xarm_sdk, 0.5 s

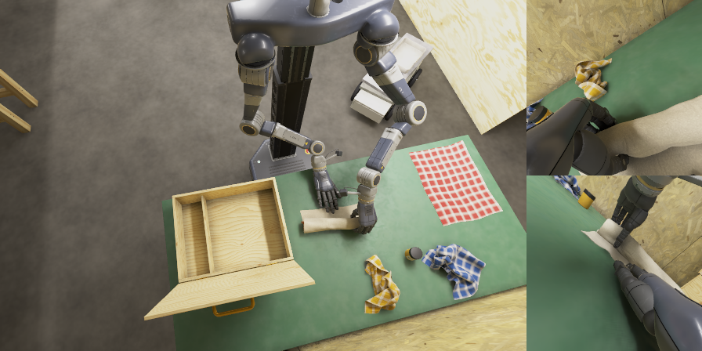R 426 28 804, 35 -2 -94, 94 4 35, 30, tips 55 104 74, 27 144 97, 4 153 102, -17 145 97, -40 123 85. L 598 89 871, 9 -15 -99, -100 0 -9, 27, tips 16 -23 124, 21 -65 125, 4 -65 125, -12 -61 122, -28 -89 109. Base. Camera 774 -347 2060, -38 9 -92, 23 97 0
right.set_servo_cartesian([426.5, 28.3, 804.1, 159.7, 1.7, 91.6])
right.set_gripper_position(264)
right.move_thumb(55.4, 103.6, 74.3)
right.move_index(26.7, 143.5, 96.8)
right.move_middle(4.4, 153.3, 101.9)
right.move_ring(-17.4, 144.8, 97.0)
right.move_little(-40.0, 123.0, 85.3)
left.set_servo_cartesian([597.6, 89.4, 871.3, -175.0, -8.3, -90.9])
left.set_gripper_position(240)
left.move_thumb(15.6, -22.9, 124.3)
left.move_index(21.2, -64.8, 124.8)
left.move_middle(4.4, -65.3, 125.0)
left.move_ring(-12.1, -60.8, 121.8)
left.move_little(-27.8, -89.1, 109.3)
base.move(0.0, 0.0, 0.0)

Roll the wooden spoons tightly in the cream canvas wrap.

right.set_servo_cartesian([423.5, 27.5, 798.4, 161.7, 1.7, 91.6])
right.set_gripper_position(135)
right.move_thumb(56.2, 103.6, 74.1)
right.move_index(26.7, 141.4, 99.3)
right.move_middle(5.4, 141.0, 114.2)
right.move_ring(-17.3, 144.8, 97.8)
right.move_little(-40.2, 122.9, 85.2)
left.set_servo_cartesian([607.8, 87.8, 872.8, -171.8, -8.6, -91.1])
left.set_gripper_position(220)
left.move_thumb(16.0, -24.4, 124.1)
left.move_index(21.1, -64.0, 123.9)
left.move_middle(4.4, -65.8, 125.0)
left.move_ring(-12.1, -61.2, 121.8)
left.move_little(-27.8, -91.1, 108.3)
